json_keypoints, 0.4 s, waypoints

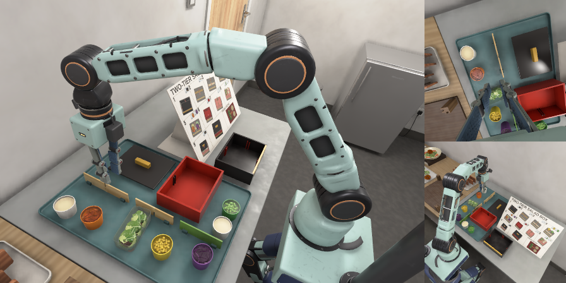R 570 170 162, -2 0 -100, -2 -100 0, 26. Base. Camera 207 493 663, 24 -73 -64, -91 -40 12
{"arm": {"points": [571.8, 169.7, 281.7, 570.0, 193.2, 161.8, 569.1, 146.9, 161.6]}, "base": [0.0, 0.0, 0.000]}

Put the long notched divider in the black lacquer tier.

{"arm": {"points": [636.9, 136.8, 199.7, 636.0, 160.3, 79.8, 635.0, 114.1, 79.6]}}
